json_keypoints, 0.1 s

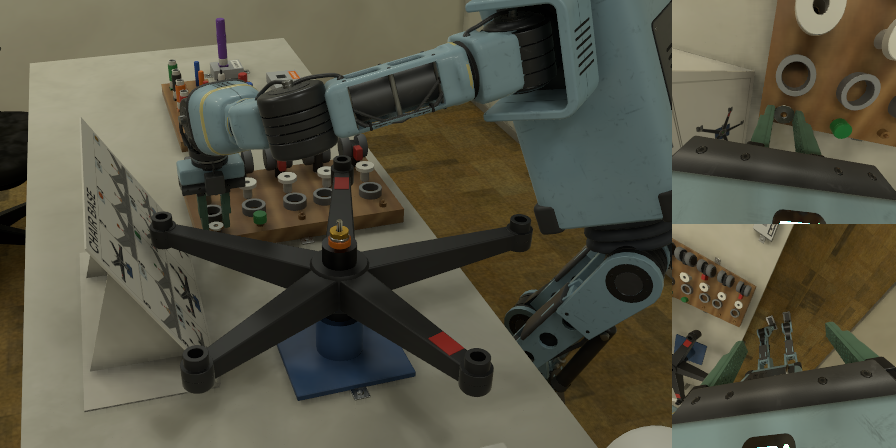R 402 -159 454, 0 0 -100, 0 -100 0, 110. L 542 374 21, -1 0 -100, -66 -75 0, 26. Base. Camera -319 1386 803, 44 -73 -52, -86 -51 0
{"right": {"points": [401.8, -158.7, 574.3, 401.9, -93.8, 454.2, 402.0, -223.8, 454.3]}, "left": {"points": [542.7, 374.4, 140.8, 526.3, 357.1, 21.0, 557.2, 391.8, 20.7]}, "base": [0.0, 0.0, 0.000]}

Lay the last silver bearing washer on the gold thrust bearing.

{"right": {"points": [401.7, -158.7, 574.5, 401.8, -93.8, 454.5, 401.8, -223.8, 454.6]}, "left": {"points": [542.6, 374.4, 149.8, 530.2, 361.5, 29.9, 553.2, 387.4, 29.8]}, "base": [0.0, -0.3, 0.000]}
